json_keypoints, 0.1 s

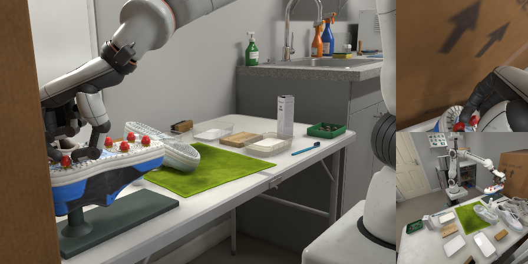R 504 446 860, 10 6 -99, 77 63 11, 5, tips 24 48 155, 26 84 158, 9 64 89, -14 61 80, -31 60 73. Base. Camera -112 767 1072, 66 -71 -24, -74 -67 -3
{"arm": {"points": [492.6, 438.6, 979.2, 494.5, 438.4, 858.6, 513.6, 453.9, 861.4], "thumb": [24.4, 47.7, 154.6], "index": [25.7, 83.8, 158.1], "middle": [9.0, 63.7, 89.4], "ring": [-14.0, 61.2, 80.1], "little": [-30.7, 59.5, 72.8]}, "base": [0.0, 0.0, 0.000]}

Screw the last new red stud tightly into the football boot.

{"arm": {"points": [495.5, 437.3, 981.7, 494.5, 436.3, 860.8, 515.3, 458.8, 864.3], "thumb": [24.4, 43.7, 154.6], "index": [25.3, 88.7, 157.0], "middle": [9.0, 63.2, 93.4], "ring": [-14.0, 61.2, 82.6], "little": [-31.2, 59.5, 75.3]}, "base": [0.1, 0.0, 0.000]}
